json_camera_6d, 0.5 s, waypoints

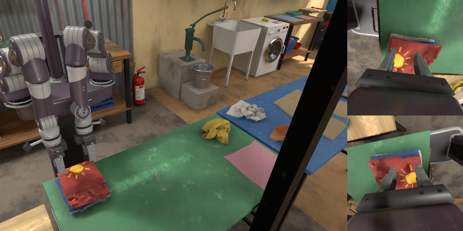R -478 216 1043, 0 88 47, -61 -37 70, 50. L -373 174 1108, 2 89 46, 60 36 -71, 50. Base. Camera 1709, 6 -84 -55
{"right": {"position": [-0.478, 0.216, 1.043], "rotation": [-0.792, 0.289, -0.537, -0.610, -0.369, 0.701], "gripper": 0.050}, "left": {"position": [-0.373, 0.174, 1.108], "rotation": [0.796, -0.290, 0.531, 0.605, 0.359, -0.711], "gripper": 0.050}, "base": [0.000, 0.000, 0.000]}

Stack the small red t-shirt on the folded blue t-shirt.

{"right": {"position": [-0.434, 0.190, 0.964], "rotation": [-0.794, 0.290, -0.535, -0.605, -0.471, 0.642], "gripper": 0.050}, "left": {"position": [-0.320, 0.146, 1.036], "rotation": [0.796, -0.289, 0.532, 0.603, 0.459, -0.652], "gripper": 0.050}, "base": [0.000, 0.000, 0.000]}
